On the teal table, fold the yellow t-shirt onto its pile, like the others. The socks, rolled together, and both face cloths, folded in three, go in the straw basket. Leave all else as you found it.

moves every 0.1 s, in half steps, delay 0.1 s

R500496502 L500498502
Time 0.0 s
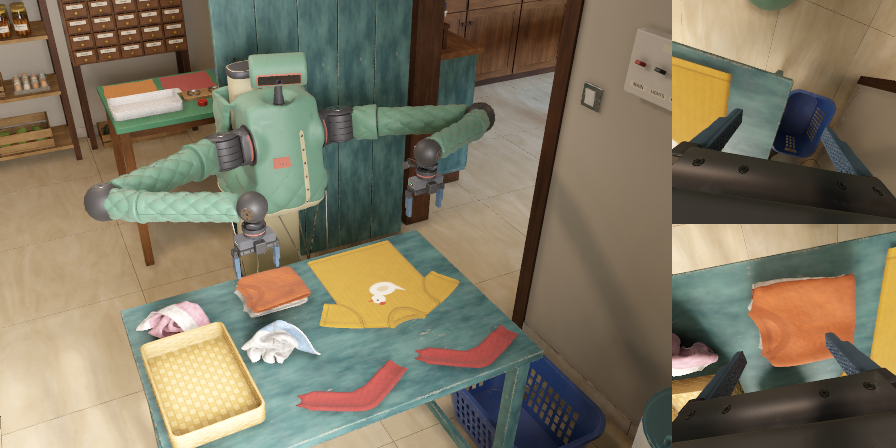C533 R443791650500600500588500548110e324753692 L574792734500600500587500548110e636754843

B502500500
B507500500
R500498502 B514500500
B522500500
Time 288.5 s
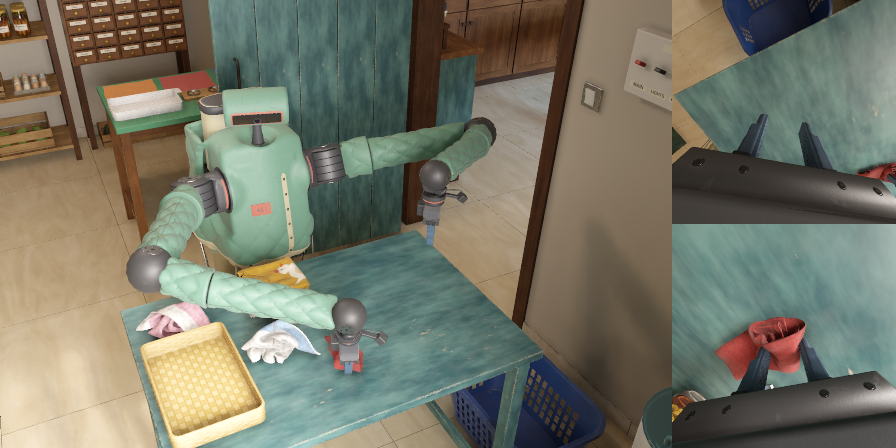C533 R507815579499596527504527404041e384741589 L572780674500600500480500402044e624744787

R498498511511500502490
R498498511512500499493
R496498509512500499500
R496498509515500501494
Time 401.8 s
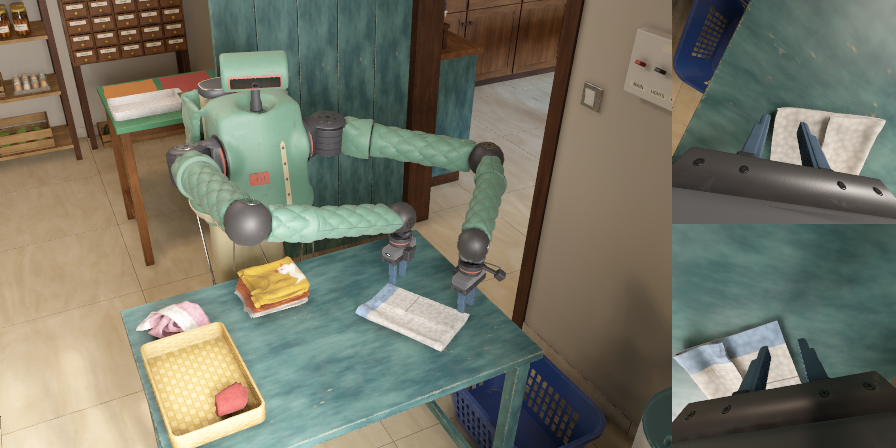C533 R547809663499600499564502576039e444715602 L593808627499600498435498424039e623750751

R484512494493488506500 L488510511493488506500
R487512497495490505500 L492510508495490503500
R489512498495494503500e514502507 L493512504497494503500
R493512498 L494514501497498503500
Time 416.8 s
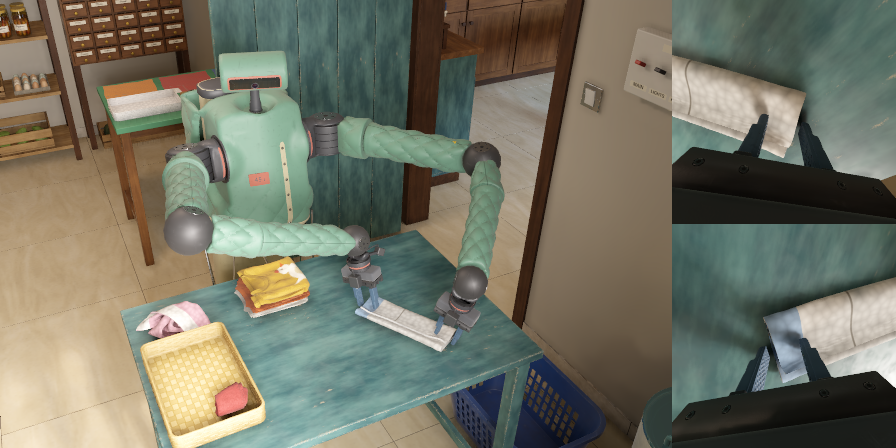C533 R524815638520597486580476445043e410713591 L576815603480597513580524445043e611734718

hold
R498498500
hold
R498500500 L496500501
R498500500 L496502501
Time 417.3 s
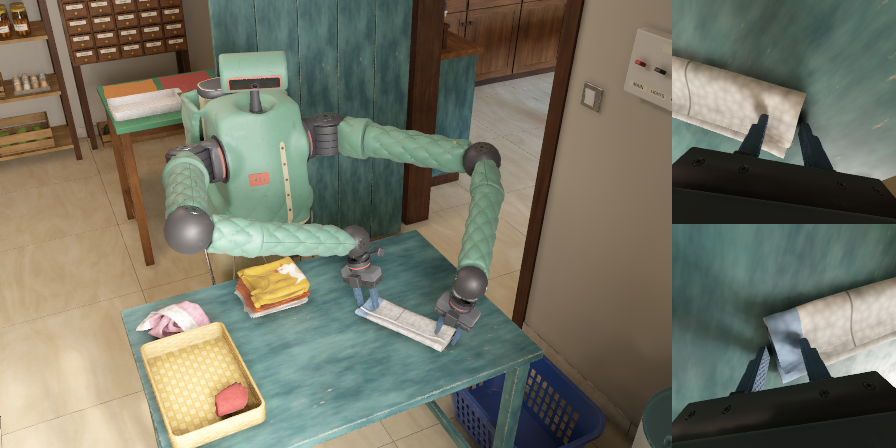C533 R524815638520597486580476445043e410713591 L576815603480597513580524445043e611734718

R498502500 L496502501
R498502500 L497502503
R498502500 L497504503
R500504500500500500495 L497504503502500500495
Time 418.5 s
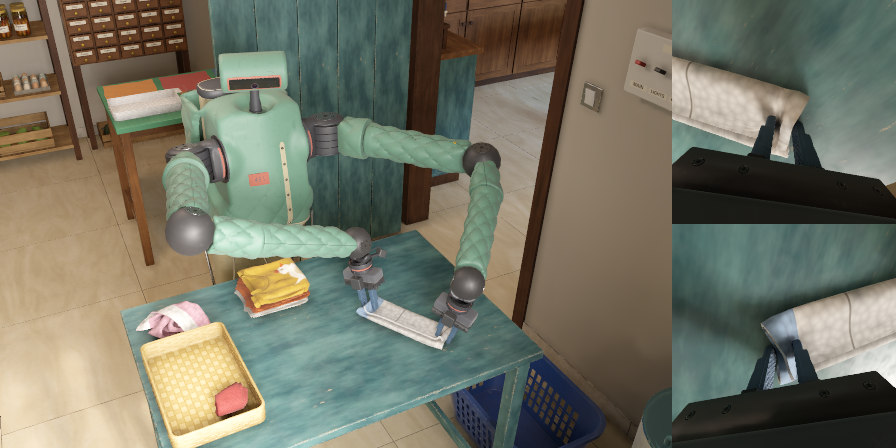C533 R526816637520597486580476445025e411714591 L574816604480597513580524445024e612735718

R501502498 L493502504
R502502500500500500496 L493502504500500500494
R501502498 L493502506
R501502498500500502494 L495502505500500500495
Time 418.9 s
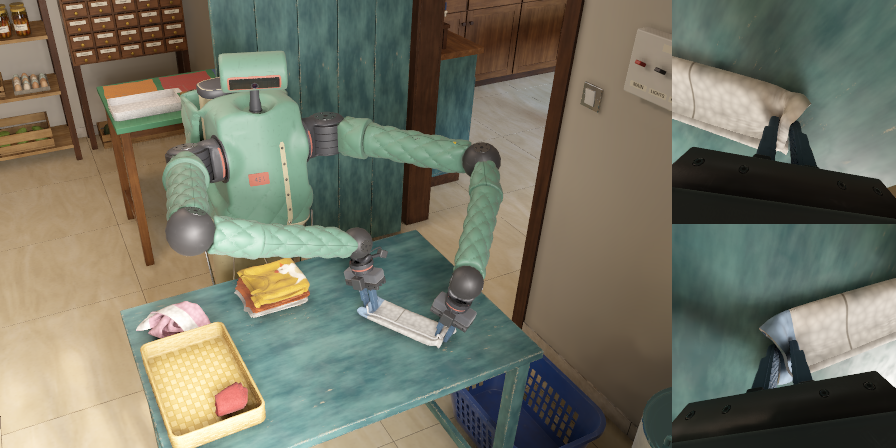C533 R526816637520597486580475445017e412714591 L573816605480597513580524445016e612735718

R501502498 L495502503
R501502498500500500494 L493502504500500500494
L493502506
R502502500 L493502506
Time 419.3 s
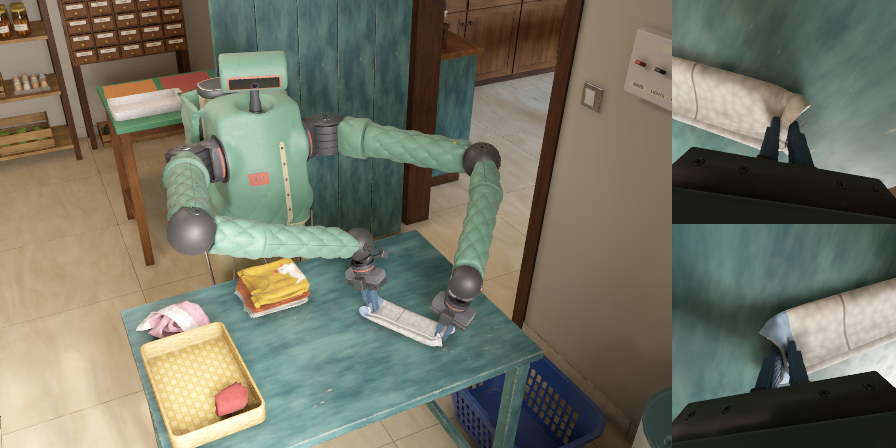C533 R527816636520597486580476445012e412714591 L573816605480597513580524445012e612735719

R501502498 L493502506
R501502498500500502494 L493502504500500500494
L495502503
R500502500500500500500
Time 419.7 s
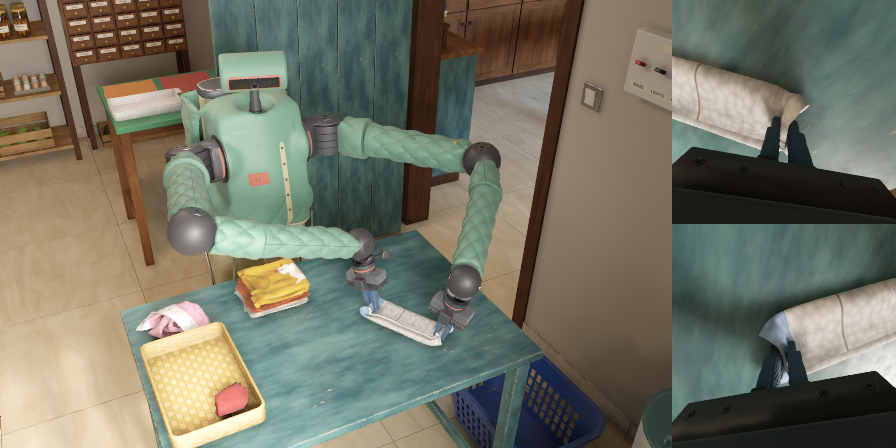C533 R528816636520597486580476445011e413714591 L572816606480597513580524445011e612735719

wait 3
L497500503
hold
hold
R498494500 L496498501500500498500
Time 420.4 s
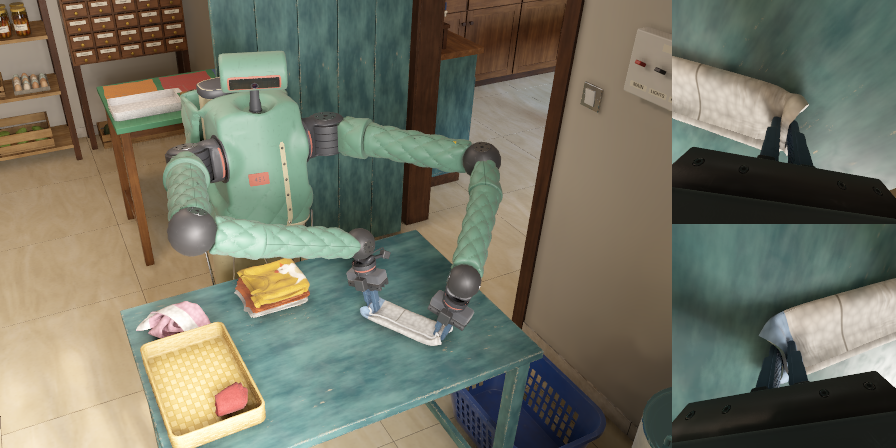C533 R528816636520597486580476445010e412715591 L572816606480597513580524445011e612735719

R499488502500500502500 L496492501
R499480502503500503500 L496480501499500496500
R496470501503500503500 L496470501497500497500
R496460501503500503500 L494460501497500495500
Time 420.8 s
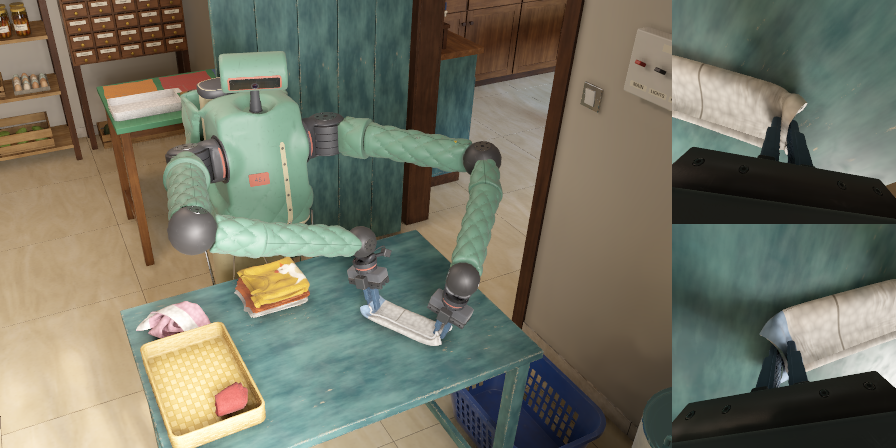C533 R528813636518598488580478445010e412713591 L572813605482598512580522444011e612733720

R494456501503500505500 L494456501497500495500
R494452499503500505500 L494450499497500495500e493478489
R493452498503500505500 L494452499497500495500
R489452497503500505500 L491450496497500495500
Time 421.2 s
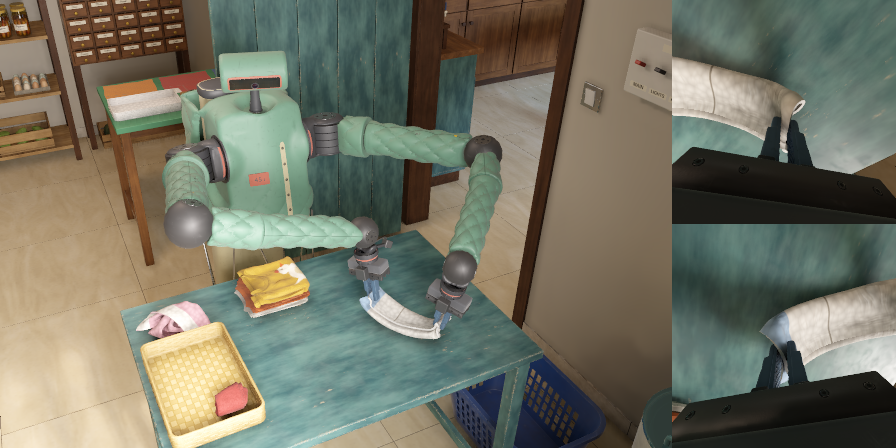C533 R527804635515598490581482444010e410708592 L571804605485598510581518444011e612727721

R484450496503500505500e488482503 L484450496497500495500
R478448493503500505500e480482501 L478448493497500495500
R471448493503500505500e475484500 L471446493497500495500
R469452493505500505500e471486499 L469450491497498497500
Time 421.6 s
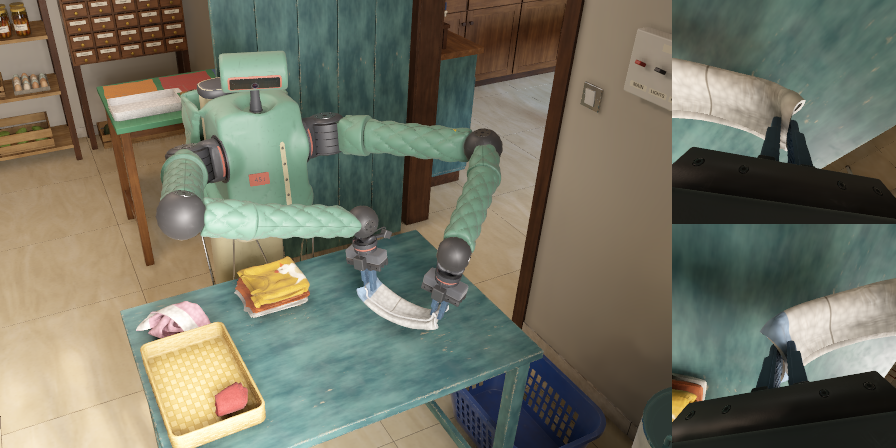C533 R523793634511599492581486444010e405702593 L567794604489599507581513443011e611722720

R471458493503500505500e477492499 L471456491497500497500
R478468493503500503500e481498498 L478466493
R484476496 L483478496500500498500
R491486498500500502500 L489488498
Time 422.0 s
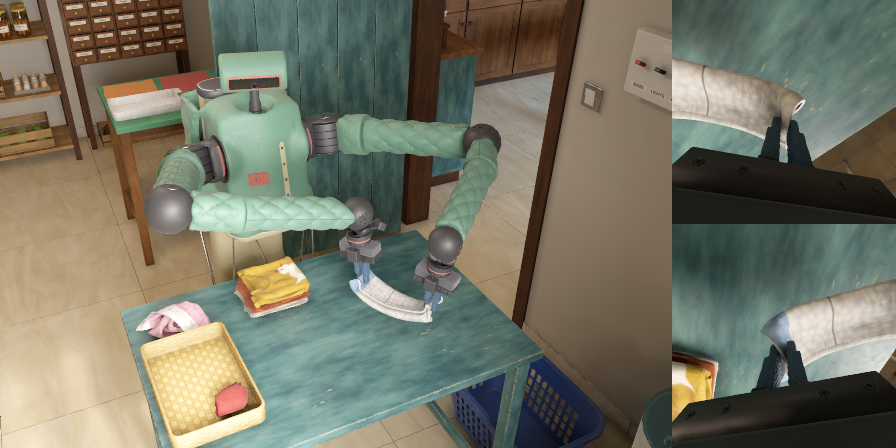C533 R519787632509599494582489444010e400699593 L563787602491599506582511444011e610719718

hold
hold
hold
R496498501
B500500499
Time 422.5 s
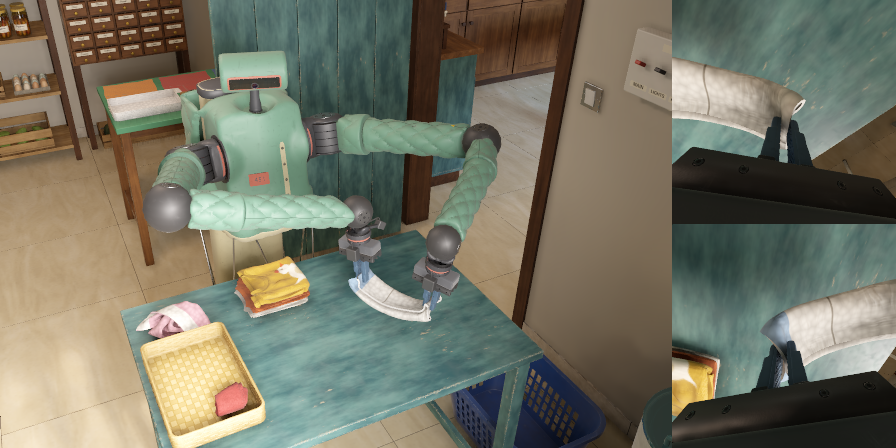C533 R519786632508599494582489444010e400698593 L562787602491599506582511444011e610718718

B500500492
B500500479
L496498501500500498500 B500500465
R494498499502500500500 B500500451
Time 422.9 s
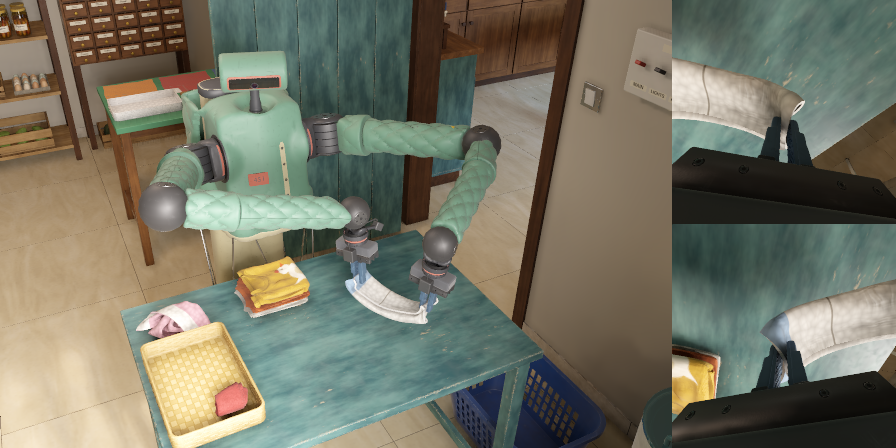C533 R515786630508599493580490441010e395698594 L558787599491599506580511441011e608718713

B500500440
B500500431
R499496502 B500500425
B500500425
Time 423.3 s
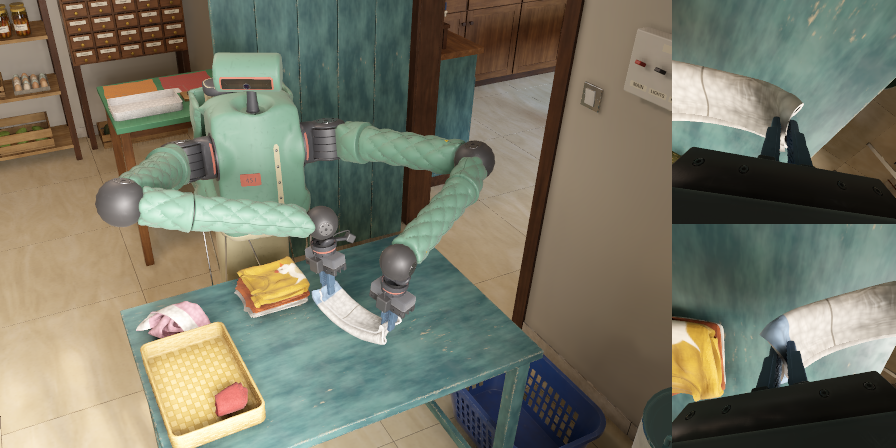C533 R491787617507599493570490429010e366699602 L528787579493599508569510429010e597718684

B500500426
B500500430
B500500438
B500499450
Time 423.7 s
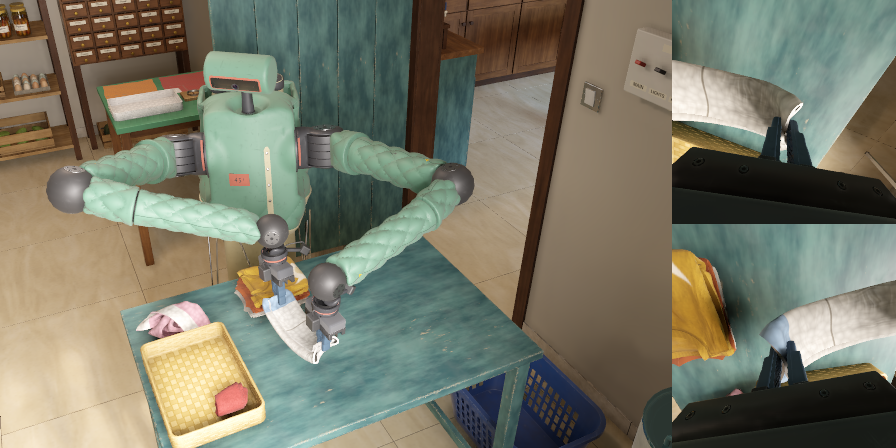C533 R458786608506599492553490416010e334699619 L487787563495599509553510416010e576718651

B500499465
L500496502 B500500479
hold
hold
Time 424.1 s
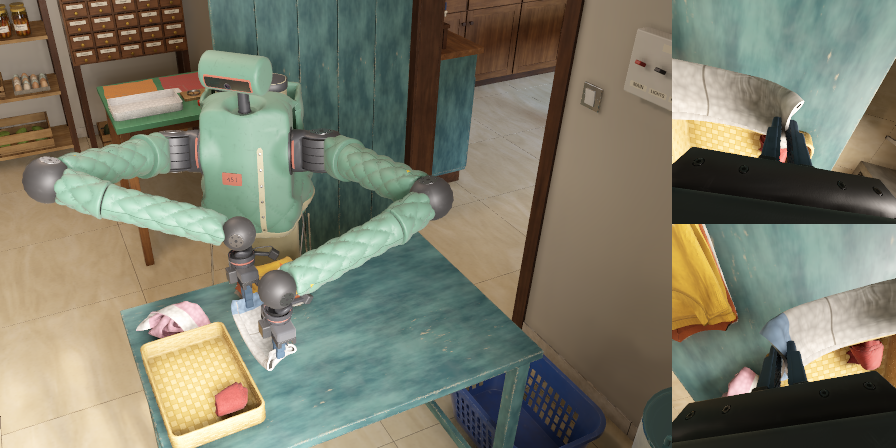C533 R440786605505599491543490411009e318699630 L463787558496599509543510410010e562718635

hold
hold
hold
hold
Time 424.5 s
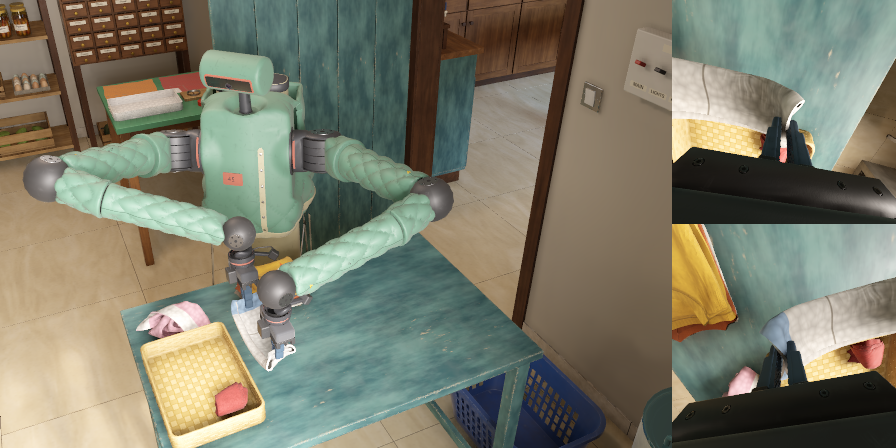C533 R441786605504599491543490410009e317699631 L464787558495599509543510410010e562718635

R492496500 L492494500
R487496497 L486494495
R477496491 L477492491
R470494489 L470492489
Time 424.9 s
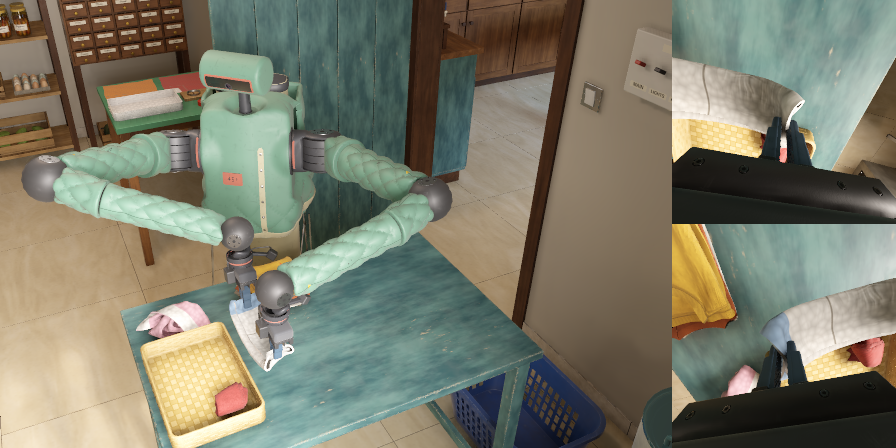C533 R439786605505599491543490410009e315699631 L462786557496599509543510410010e560718633

R463492484 L461492485498500499500
R458492481 L456492480
R451492477502502501500 L449492477e440506467
R446494474 L444492475498502500500e434502467
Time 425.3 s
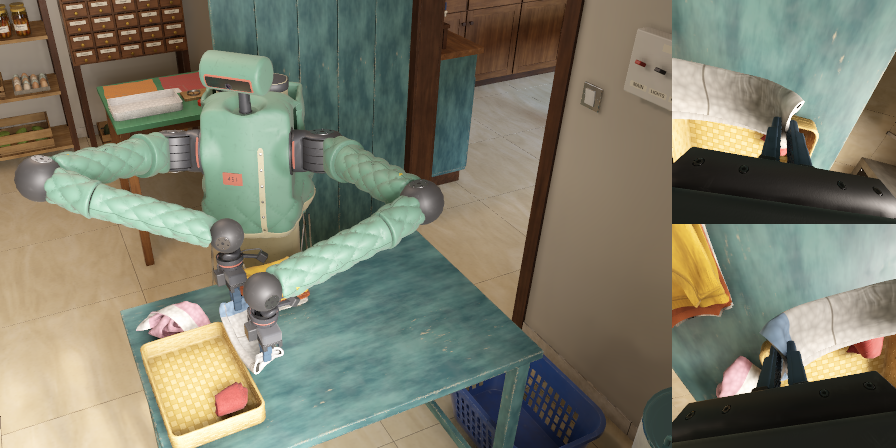C533 R433785601505599491543490411009e310700633 L455785553496600509543510410010e555718630

R444494475502502501500 L442494473496502499500
R444496475e466512514 L444494473
R444496475e470512513 L444494473
R446496474502502501500e470514513 L446496474498500499500
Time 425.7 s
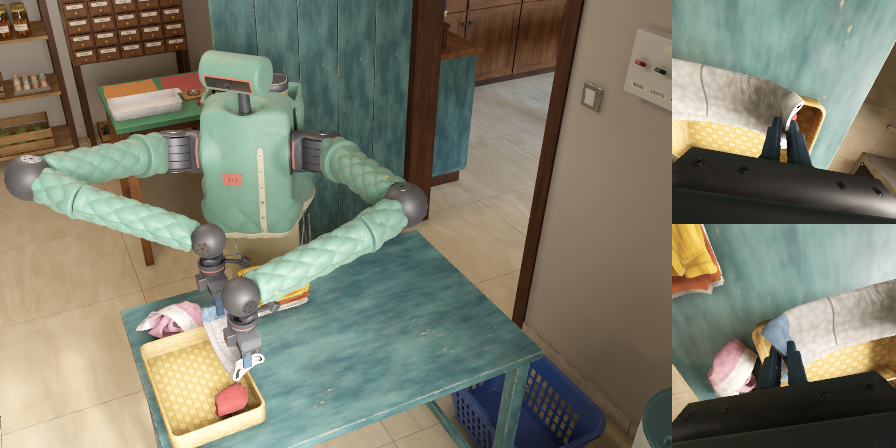C533 R421785595504600493543492410009e302701638 L444785547497600507542508410010e543717625

R444498475e472518513 L444500475
R446498472502500501500 L444498473496500499500
R444500473502500501500 L441500471
R441504471 L441502471
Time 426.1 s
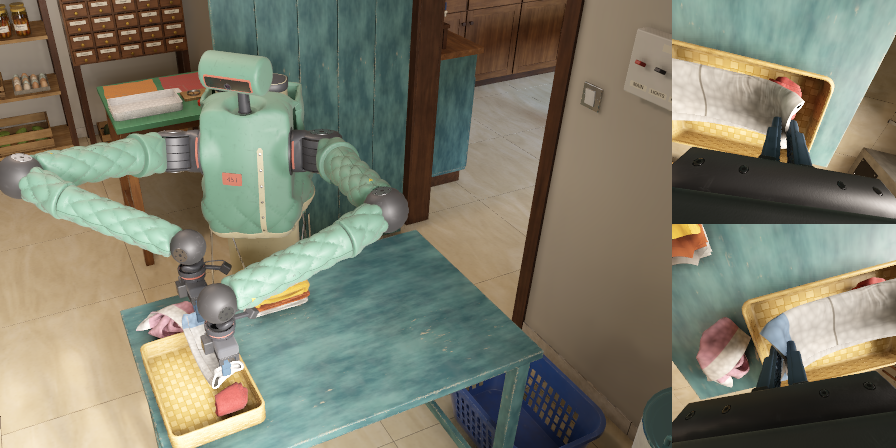C533 R410785589503600494542493410009e295703642 L432785541498600506542507410010e530718620

R439508472502502501500 L441506471498502499500e414520476
R444510473 L443510471496502499500e414520478
R453512477503500503500 L451512477496500499500e423522482
R462516480503500503500 L463516482496500499500e437524487
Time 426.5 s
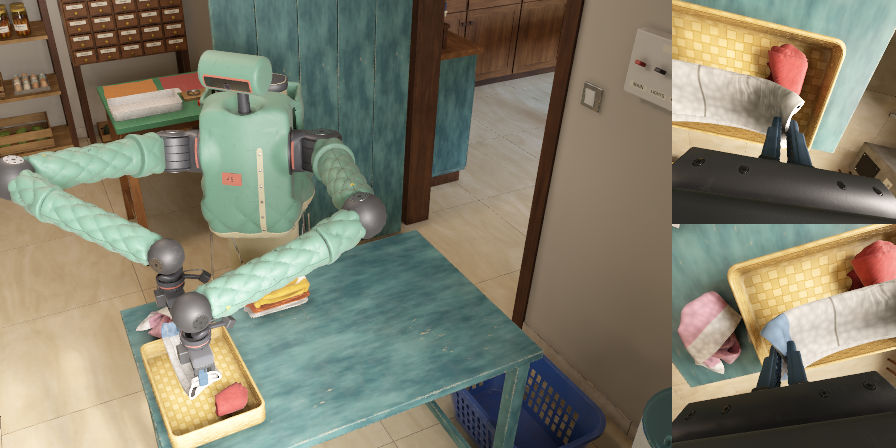C533 R396787582503600496542495409009e287707646 L418787534498600504542505409010e513720615

R476522487503500503500 L476522487496500499500
R484528492503500503500 L484530492496500499500
R489534497 L490534494496500499500
R493534498504502501500 L493532498496500499500
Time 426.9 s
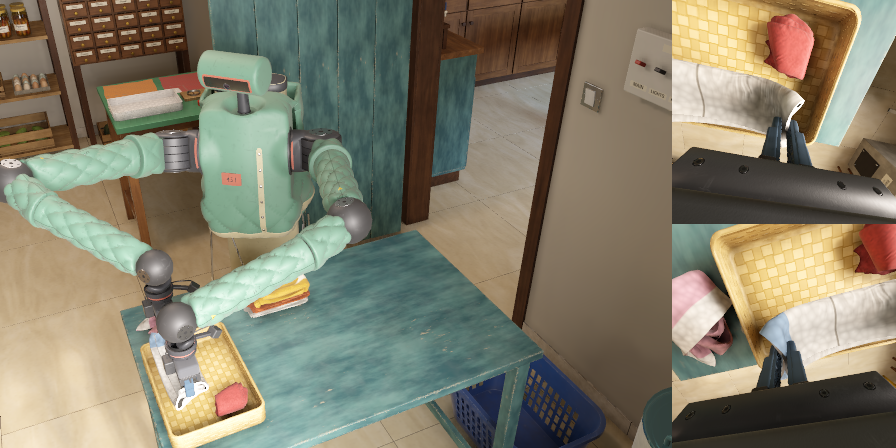C533 R391793579501600498542498409009e286710646 L413793531499600502542502409010e508723614

R498528500e513518485 L496528501
R500520500502500501500 L499520502
R500508502 L502508501498500500500
hold
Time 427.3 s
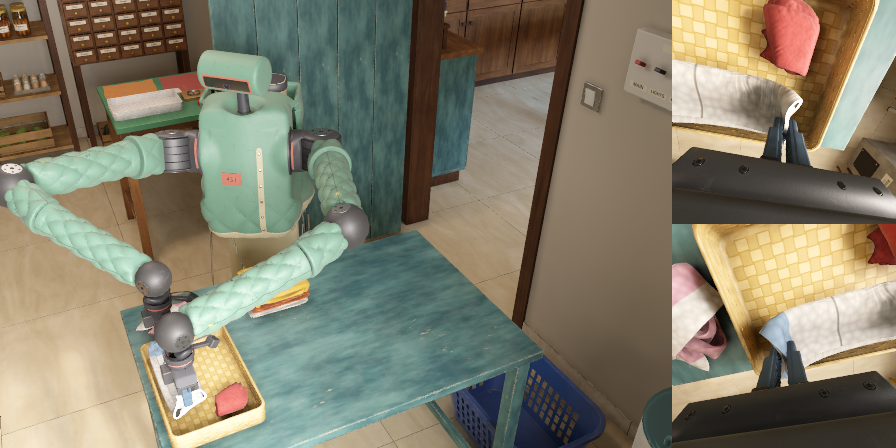C533 R390799578500600500542500409009e286711645 L412799530500600501542500409007e507725613

hold
hold
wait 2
R505496503 L503496503
L505496503
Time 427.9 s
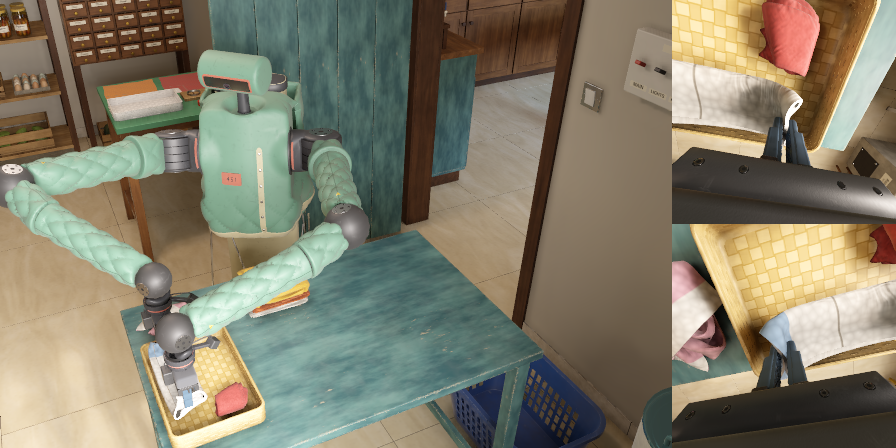C533 R390799578500600500542500409009e286711645 L412799530500600500542500409007e508725614

hold
hold
hold
R502502501 L500502502
R504508501 L503508503
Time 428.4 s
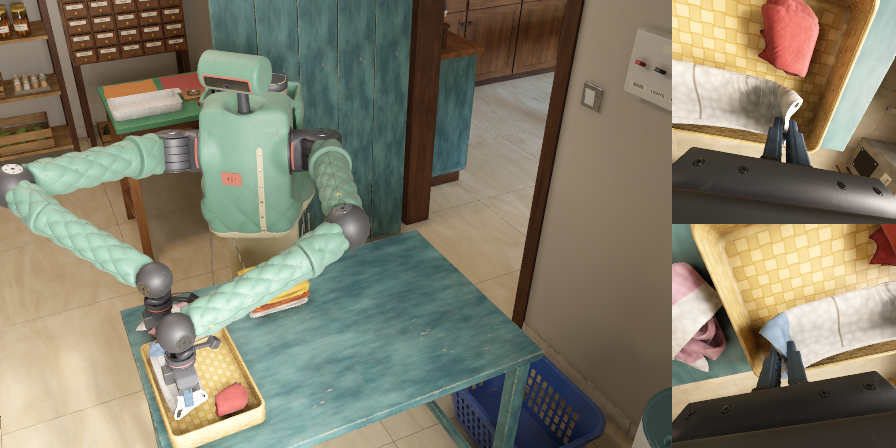C533 R390799579500600500542500409009e287712645 L412799530500600500542500409007e508726614

R505516503 L505516503
R505520503 L507520502
R505524503 L505524503e478526493
R505524503 L503526503e478524495
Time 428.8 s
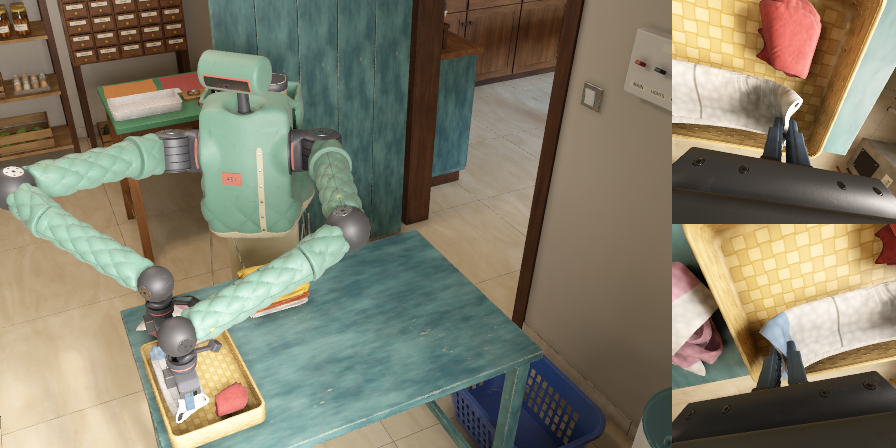C533 R390803579500600500542500409009e287713644 L413802530500600500542500409007e508728613

R503526503 L503526503
R500526502 L502526501
R500526502 L502526501
R502524501 L500524502
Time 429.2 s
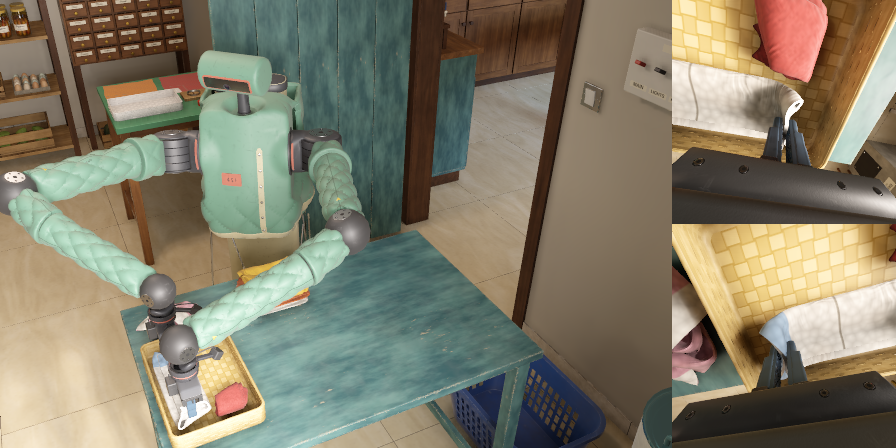C533 R391809579500600500542500409009e288716643 L413809530500600500542500409007e508730613

R503518503 L503518503
R501512504500500500510 L503512503500500500509
R499506504500500500506e508508492 L504504501
R498502507500500500509 L503502497500500500515
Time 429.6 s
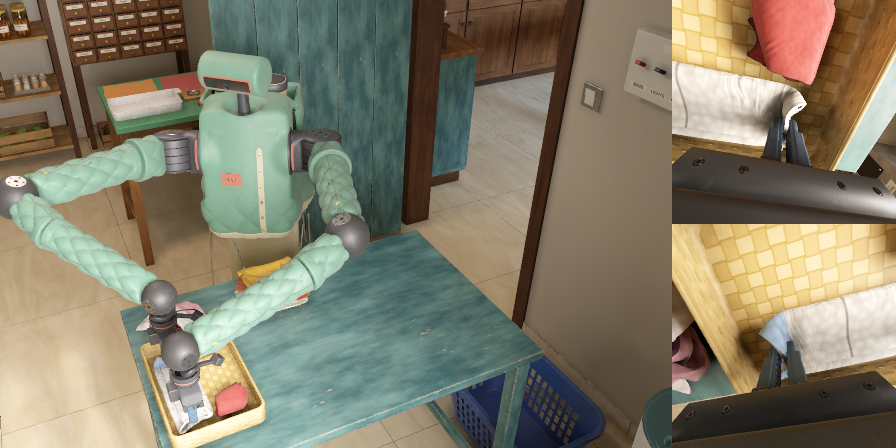C533 R391813579500600500542500409015e288719642 L413813530500600500542500409009e508733613

R498498509 L505498495
R498498511500500500518 L505498495500500500510
R498498511 L506498492
R498498511 L506498490
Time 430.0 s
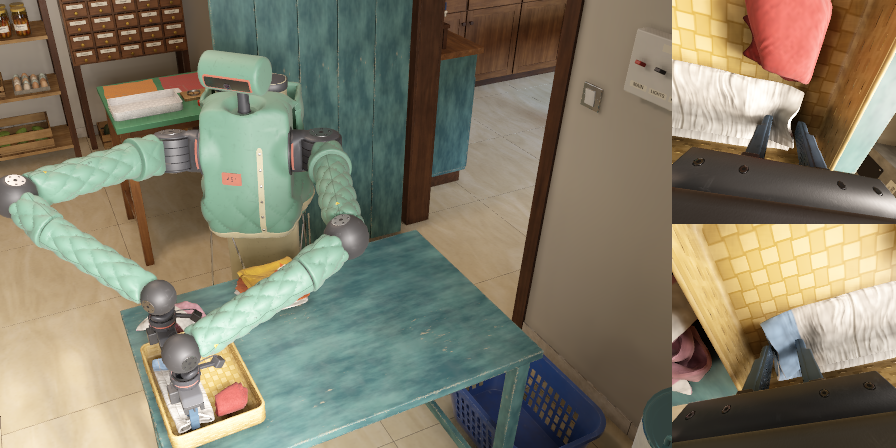C533 R390813580501600500542499409034e287718643 L413813529500600500542500409034e507733613

R498498511 L507498494
hold
L504498499
L502496500500500500503
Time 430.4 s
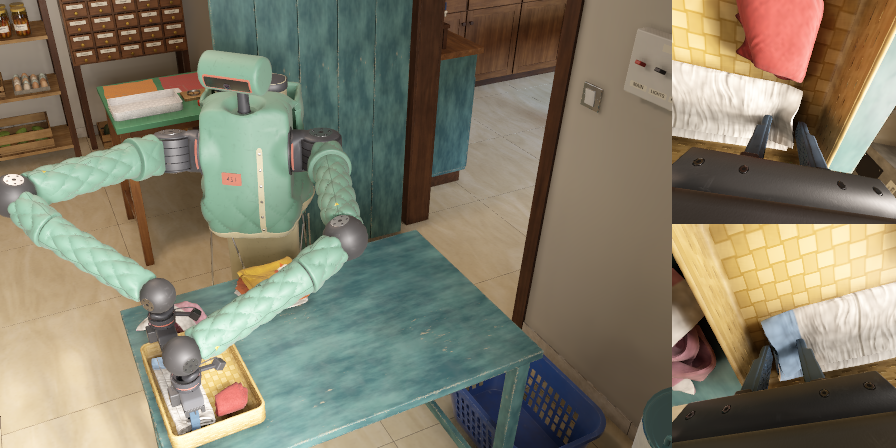C533 R389813582501600500542499409034e286718644 L414813528500600500542500409034e507734613

hold
hold
L502498501498500500497
hold
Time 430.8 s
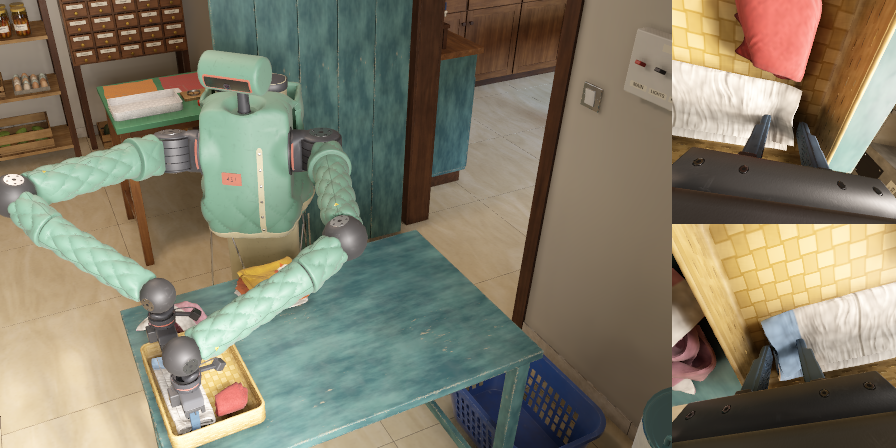C533 R389813581501600500542499409034e286718644 L414813527500600500542500409037e506734613

hold
hold
R500496502 L501496504
R500494502 L501492504
R500490502 L502488501500500500503
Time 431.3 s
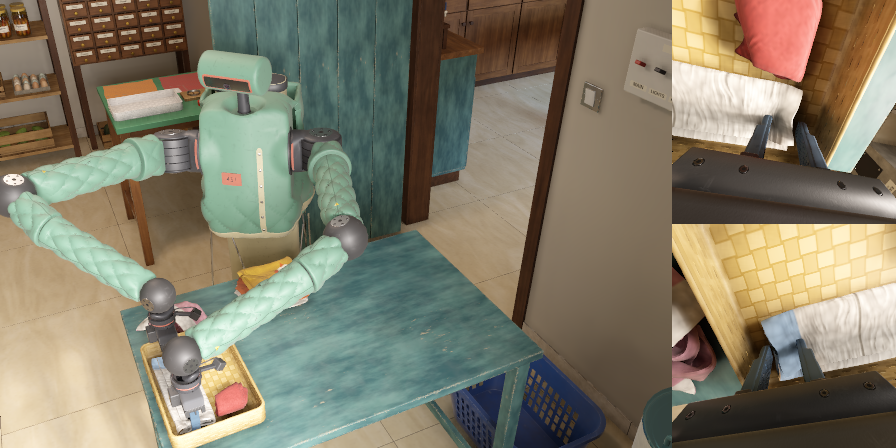C533 R389813582501600500542499409034e286718644 L414813528500600500542500409034e507734613

R503488503 L502486501500500500503
R502484501 L500484502e479500499
R502482501 L501480504500500500497e479502497
R500478502 L501474504e481500498
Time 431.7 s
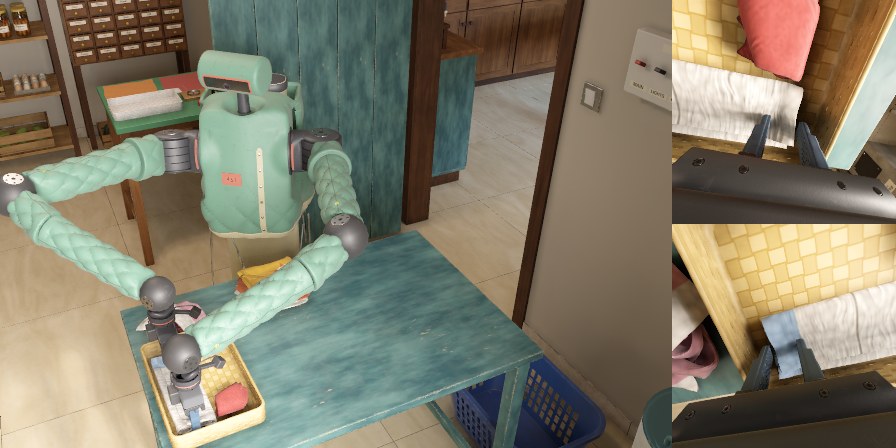C533 R390811581501600500542499409034e286717644 L414811527500600500542500409034e507731613

R501476504 L502470501e483504498
R503476503 L502466501e481504497
R502474501 L503464503e483500498
R500472502 L503460505e485494499
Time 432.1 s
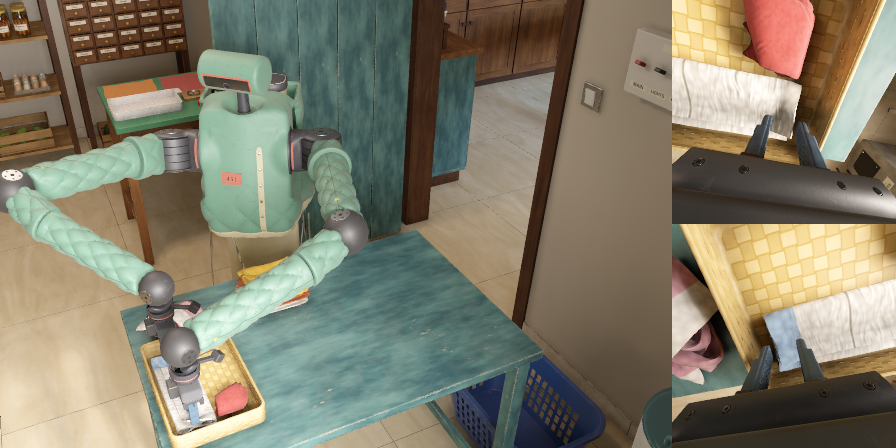C533 R389807582501600500542499409034e285715645 L414806527500600500542500409034e507729613

R500466502 L505456505498500500503
R499464504500498502500 L511452510499500502500
R499460504500496502500 L518448516499502504505
R498458507500494500500 L526446520499502504500
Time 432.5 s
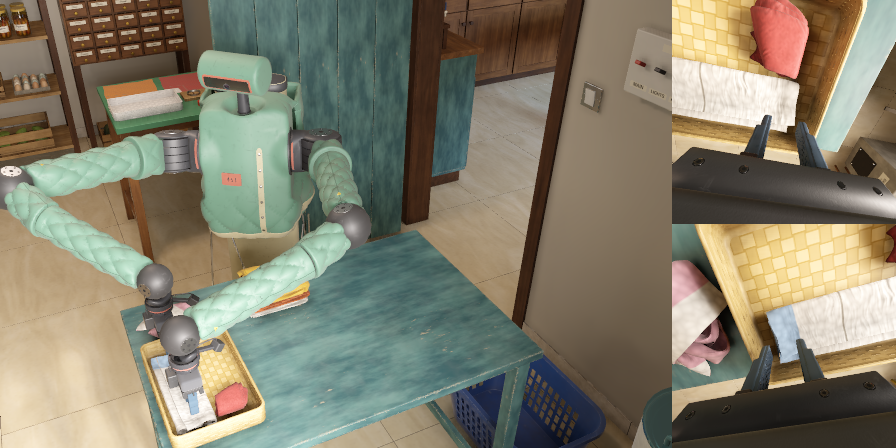C533 R389802582500600500542500409034e285713646 L415798528500600499542500409037e510725614

R494460510500494500500 L530446523497502505500e531484507
R490466511500492500500 L531444525497504505500e538484511
R491470513500492500500 L534444529498504507500e542484512
R489480515500490500500 L538448530498502509500
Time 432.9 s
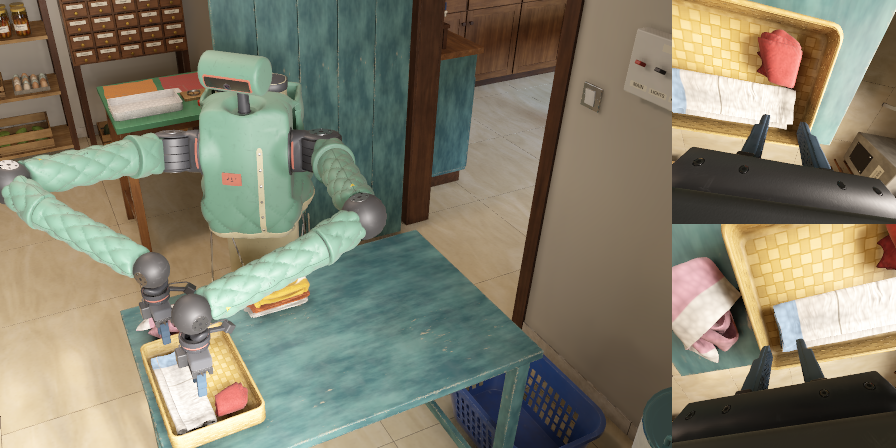C533 R387793583500600500547500412034e282710649 L421785533496600497539499408039e523718618

R488490517500490500500 L541446531497502511503
R482496521500488500500e488504509 L545450534497504513500
R476498529500486500500 L553450539498506515500
R470498536498486499500 L560446543497506519500
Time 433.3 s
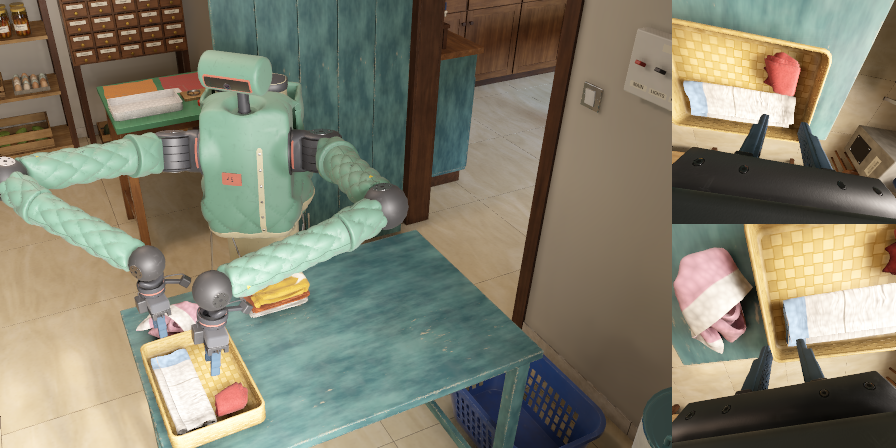C533 R384792586501600500553499415034e279709652 L429777539489599495538500407042e534715622

R466500539498484499500 L565446548497506521500e592512539
R465500544498482499500 L570446551497506523500e596512546
R468500545500482498500 L570448551497506523500
R468502545500484498500 L573450552496506526503
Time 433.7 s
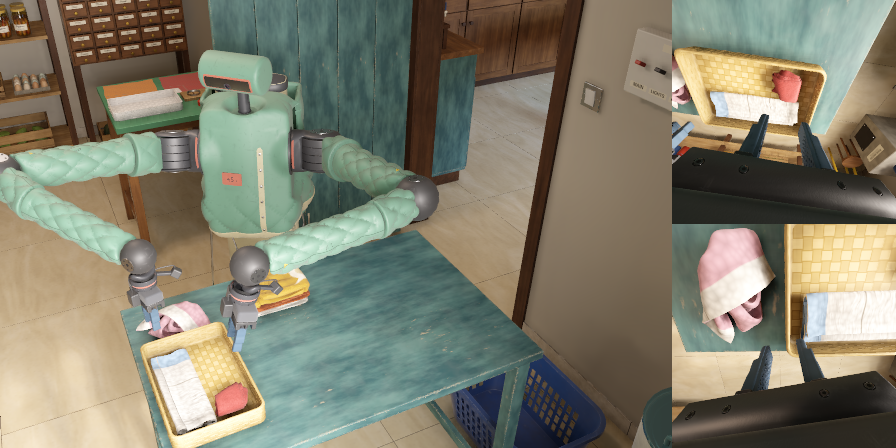C533 R378792594502600498563497422034e271711660 L441766548474596493534502406042e555715631

R470502544498484499500 L573452554496506528500
R476502543498484499500e474510529 L573454554496506526500e587530561
R478504543498484499500 L575454554498506525500e584528566
R478508545498484499500 L569456553498506525500e573528562
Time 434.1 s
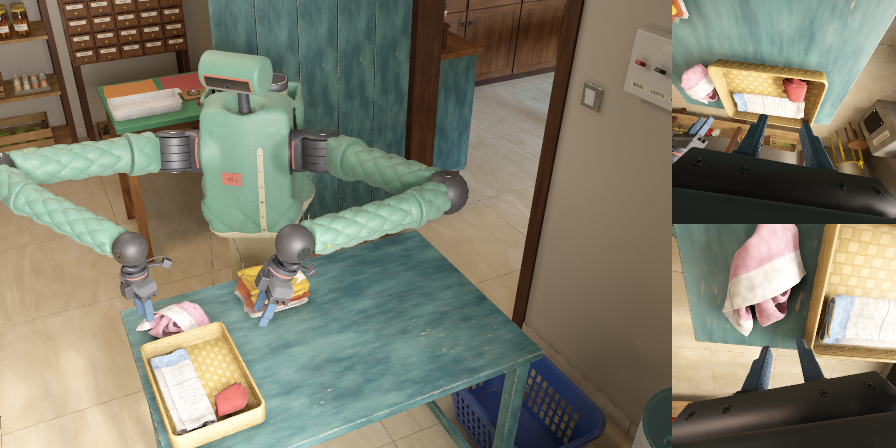C533 R370793604504600497572495431034e261713671 L458755561455589491529505404045e582720649

R477512547500482498500 L566460552497506523500
R477516547499482496500 L562458551495506522500
R477520547497482497500 L562460551495506520503
R478520545497484497500 L560462551495506520500
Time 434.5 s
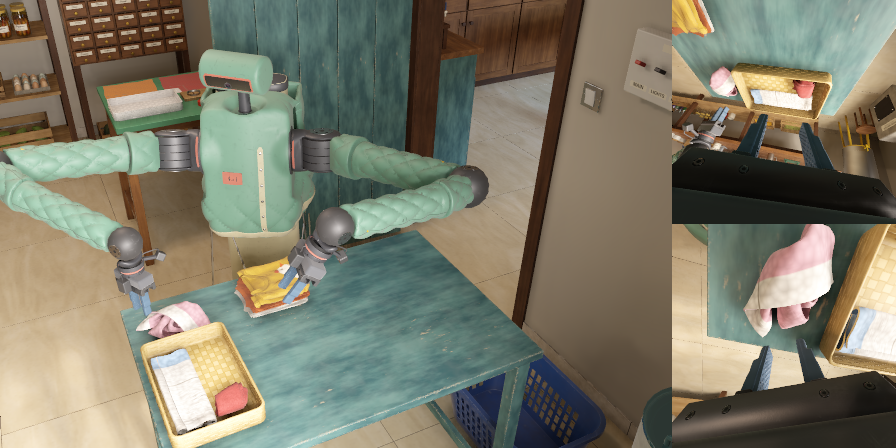C533 R366796612506600496580493440034e256717677 L470747570442581491524506403045e593724661

R481520540497486497497 L556462552497506519500
R485520530497490497500 L554464553496506517500e544516563
R489520523498492499500e493508512 L554466553496506517500
R493516514e500502500 L555466555494506518500
